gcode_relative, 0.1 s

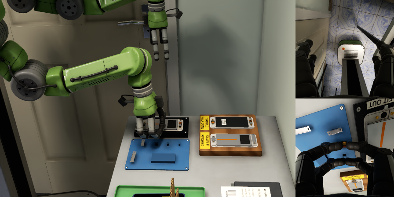R 466 -239 35, 16 -7 -99, 42 91 0, 5, tips 18 -11 131, 18 11 131, -18 7 130, -18 -6 130. L 528 115 168, 0 0 -100, 0 -100 0, 126, tips 18 74 147, 18 -74 147, -18 -74 147, -18 74 147. Camera 406 -1282 780, 4 86 -51, 99 -9 -8

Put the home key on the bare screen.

T1 G91 G1 X-2.3 Y6.5 Z0.8 A0.0 B0.1 C-6.9 S0.0
